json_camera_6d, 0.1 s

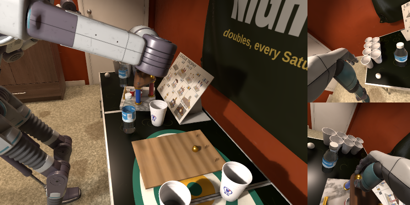R -92 -218 1213, -6 85 53, 38 -47 80, 17, tips 22 39 153, 34 76 154, 8 77 154. L -432 -434 1332, -3 84 54, -69 37 -62, 119, tips 21 14 152, 30 -130 154, 6 -130 154. Base. Camera 624, 5 -85 -52
{"right": {"position": [-0.092, -0.218, 1.213], "rotation": [-0.924, -0.244, 0.293, 0.378, -0.474, 0.796], "gripper": 0.017, "thumb": [0.022, 0.039, 0.153], "index": [0.034, 0.076, 0.154], "middle": [0.008, 0.077, 0.154]}, "left": {"position": [-0.432, -0.434, 1.332], "rotation": [0.721, 0.395, -0.569, -0.692, 0.369, -0.620], "gripper": 0.119, "thumb": [0.021, 0.014, 0.152], "index": [0.030, -0.130, 0.154], "middle": [0.006, -0.130, 0.154]}, "base": [0.000, 0.000, 0.000]}

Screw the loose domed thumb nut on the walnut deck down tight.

{"right": {"position": [-0.092, -0.219, 1.215], "rotation": [-0.679, -0.408, 0.611, 0.734, -0.333, 0.592], "gripper": 0.002, "thumb": [0.023, 0.054, 0.149], "index": [0.033, 0.069, 0.152], "middle": [0.008, 0.067, 0.151]}, "left": {"position": [-0.432, -0.434, 1.332], "rotation": [0.721, 0.394, -0.570, -0.692, 0.369, -0.621], "gripper": 0.119, "thumb": [0.021, 0.014, 0.152], "index": [0.030, -0.130, 0.154], "middle": [0.006, -0.130, 0.154]}, "base": [0.000, 0.000, 0.000]}
